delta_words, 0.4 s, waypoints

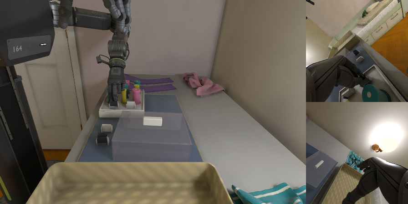R -91 9 285, 0 100 0, 99 0 -13, 81, tips 13 -10 103, 18 89 104, 3 90 105, -11 90 102, -24 88 86. L -142 279 605, 0 100 -6, -10 6 99, 0, tips 12 -32 104, 20 -43 106, 4 -45 105, -9 -36 47, -18 -35 42. Base. Camera 1143, 2 43 90, 100 -5 0

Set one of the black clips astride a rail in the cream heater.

R right 0 L down 2 tipaway 0 open 3t500502500i500495501m500498500r500501500l500500500 B500500500
